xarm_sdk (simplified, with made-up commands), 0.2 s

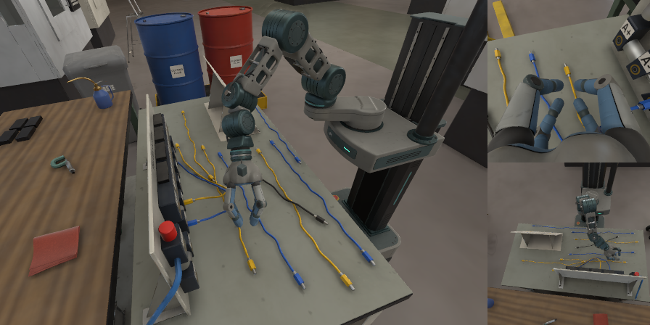R 605 264 91, 15 65 -74, 57 -67 -47, 34, tips 0 -26 157, 27 0 157, 0 27 158, -27 0 157. Base. Camera 693 653 632, -18 -74 -65, -96 28 -6
arm.set_servo_cartesian([605.2, 263.8, 91.2, -147.7, -28.2, 23.8])
arm.set_gripper_position(180)
arm.move_thumb(0.0, -26.3, 157.4)
arm.move_index(26.6, 0.0, 157.2)
arm.move_middle(0.0, 26.5, 157.5)
arm.move_ring(-26.7, 0.0, 157.5)
base.move(0.0, 0.0, 0.0)

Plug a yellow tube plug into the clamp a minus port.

arm.set_servo_cartesian([607.7, 274.6, 87.0, -148.2, -28.0, 26.5])
arm.set_gripper_position(179)
arm.move_thumb(0.0, -26.9, 157.3)
arm.move_index(26.3, 0.0, 157.0)
arm.move_middle(0.0, 26.9, 157.7)
arm.move_ring(-26.6, 0.0, 157.5)
base.move(0.2, 0.0, 0.0)
